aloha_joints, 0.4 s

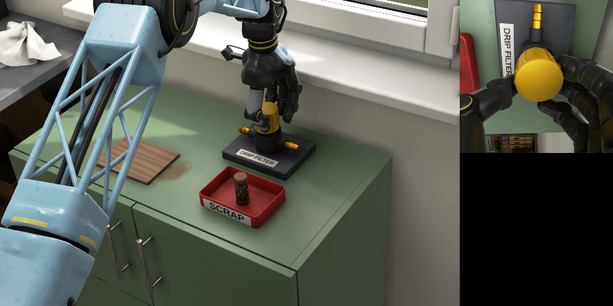R joints -16 59 0 62 -1 55 15, 916 237 914, 7 1 -100, 100 1 7, 38, tips 0 -30 175, 30 31 178, 0 31 178, -30 13 174. Torso joints 530. Camera -160 -536 1815, 61 51 -60, 58 -81 -9
[-0.277, 1.031, -0.005, 1.079, -0.010, 0.957, 0.265, 0.25, 0.000, -0.030, 0.175, 0.030, 0.031, 0.178, 0.000, 0.031, 0.178, -0.030, 0.013, 0.174, 0.530]

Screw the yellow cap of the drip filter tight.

[-0.393, 1.044, -0.192, 1.068, 0.120, 1.004, 0.946, 0.15, 0.000, -0.004, 0.165, 0.030, 0.012, 0.173, 0.000, 0.013, 0.173, -0.030, 0.013, 0.174, 0.530]
